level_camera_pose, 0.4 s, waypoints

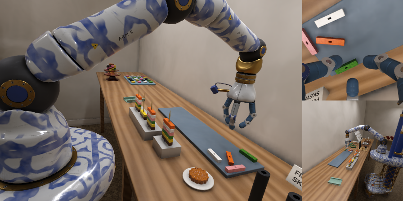R 314 251 576, 0 100 1, 62 -1 79, 34, tips 0 -25 147, 21 13 146, -22 12 146. Base. Camera 383, 2 31 95, 100 -7 0
R579563394500600501562499579034t500500500i500500500m500500500 B500500500

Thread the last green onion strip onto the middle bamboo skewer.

R594577389502600500592498538034
